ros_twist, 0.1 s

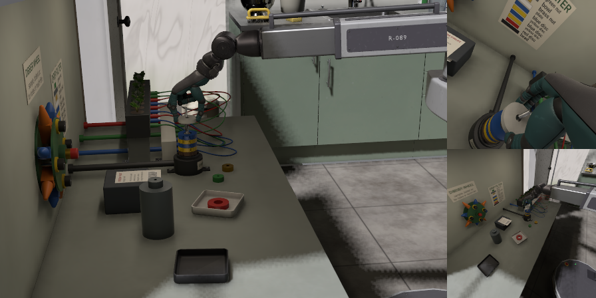R 792 -174 962, 0 0 -100, 96 -27 0, 45, tips 15 15 122, 23 76 123, 6 74 123, -8 29 71, -16 30 61. Camera 906 1580 1486, -12 -94 -33, -99 13 -2

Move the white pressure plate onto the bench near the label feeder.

twist: {linear: {x: 0.003, y: -0.003, z: 0.160}, angular: {x: 0.00, y: 0.00, z: 0.00}}
gripper: {position: 0.030}
thumb: {thumb_x: 0.000, thumb_y: 0.000, thumb_z: 0.000}
index: {index_x: 0.009, index_y: 0.011, index_z: 0.001}
middle: {middle_x: 0.003, middle_y: 0.012, middle_z: 0.002}
ring: {ring_x: 0.000, ring_y: -0.003, ring_z: -0.010}
little: {little_x: 0.000, little_y: 0.000, little_z: 0.000}
